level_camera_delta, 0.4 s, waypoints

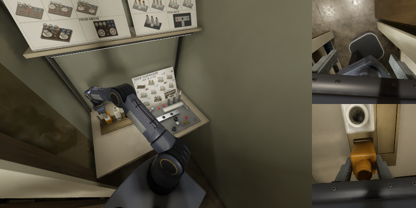R -396 668 485, 0 100 0, 40 0 -92, 45. L -410 389 -215, 0 100 0, -19 0 98, 110. Base. Head -45 48. Camera 779, 0 75 66, 100 0 0

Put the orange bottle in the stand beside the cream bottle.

R500506499499500500490 L500500500 B500500500
